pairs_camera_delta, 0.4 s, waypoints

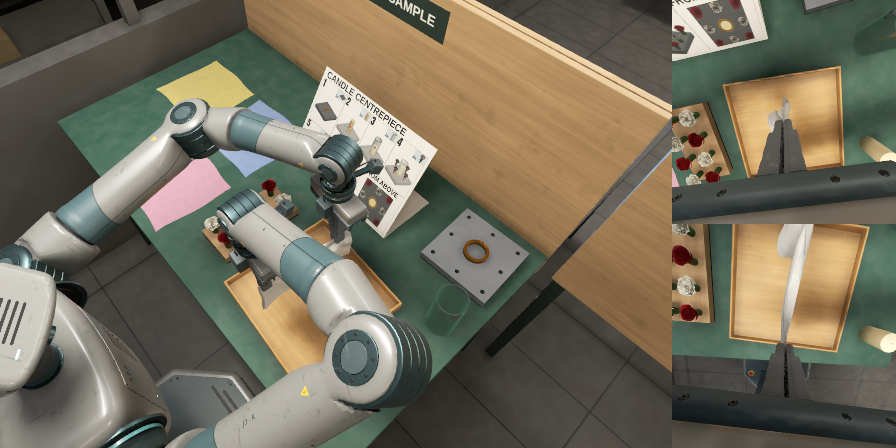R -152 125 937, -1 54 84, 61 67 -42, 2. L 3 26 1004, 0 55 84, 61 66 -43, 2. Base. Camera 1078, 1 -54 -84

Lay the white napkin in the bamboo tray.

R: position x=+91 y=+102 z=-21 rotation rx=-0.5 ry=-0.4 rz=-0.3 grip=-2 | L: position x=+89 y=+100 z=-20 rotation rx=+0.1 ry=-0.4 rz=-0.3 grip=+1 | base forward=+0 left=+0 turn_left=+0.0
